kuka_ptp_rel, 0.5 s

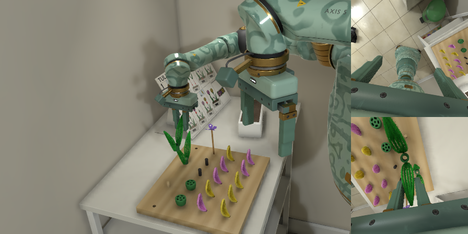R joints 66 74 -68 94 -131 104 -53, 429 -471 213, 2 -1 -100, 63 -78 2, 22. L joints 131 17 -107 83 162 -110 97, 446 64 471, 0 0 -100, 0 -100 0, 110. Torso joints 448. Base. Camera 756 550 817, -26 -85 -47, -94 34 -10

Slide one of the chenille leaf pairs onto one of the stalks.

R: PTP_REL {A1 -1.00, A2 21.16, A3 2.96, A4 15.66, A5 8.91, A6 -0.10, A7 5.85}
R: GRIP(19.6)
